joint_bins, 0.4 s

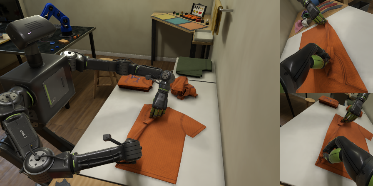R joints 76 36 -77 69 118 -85 -50, 485 -151 35, -37 0 -93, 5 100 -2, 0, tips 15 44 122, 20 58 125, 3 56 125, -12 53 122, -27 55 109. L joints 74 27 -64 51 106 -90 -61, 552 161 36, -24 -1 -97, -6 100 0, 0, tips 17 -52 120, 23 -57 127, 4 -52 125, -12 -47 122, -28 -49 109. Torso joints 323. Base. Camera 729 -707 776, -23 80 -56, 96 27 -2

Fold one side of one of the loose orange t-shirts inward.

129 126 127 124 128 126 128 0 128 128 128 128 128 128 128 128 128 128 128 128 128 128 128 130 123 127 116 127 125 123 0 128 128 128 128 128 128 128 128 128 128 128 128 128 128 128 128 128 128 128
